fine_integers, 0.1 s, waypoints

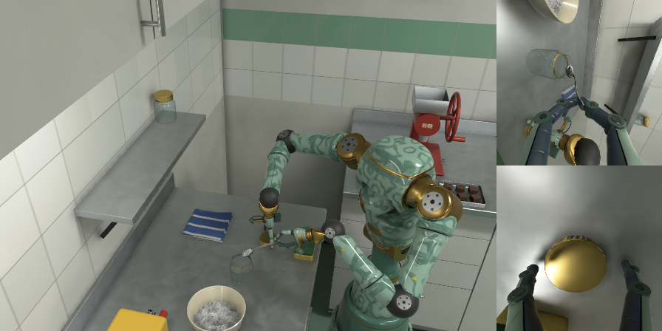R 302 -265 13, 0 0 -100, -33 -94 0, 83, tips 0 -49 96, 0 49 97. L 394 -84 180, 63 -66 -41, 29 -29 91, 0, tips 0 4 96, 0 -5 96. Camera 991 763 1118, -43 -72 -55, -86 52 -1
30217,-26466,1300,-30948,5330,-29,8320,0,-4939,9617,0,4922,9671,39352,-8359,17992,18783,7630,4862,0,0,397,9607,0,-500,9643

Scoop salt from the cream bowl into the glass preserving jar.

30209,-26430,1303,-30957,5334,-65,8320,0,-4940,9615,0,4984,9682,40232,-9253,19770,21132,8583,4039,0,0,-783,8918,0,824,9020
